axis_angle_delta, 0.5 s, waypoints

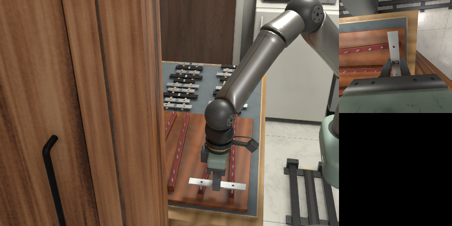R 452 388 939, 0 0 -100, -3 100 0, 24. Base. Camera 359 1256 1714, 21 -82 -53, -97 -23 -3

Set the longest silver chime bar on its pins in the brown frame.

position: 0.1 0.1 -0.8; rotation: 0.30 -0.13 -0.95 0.5; gripper: 2.1
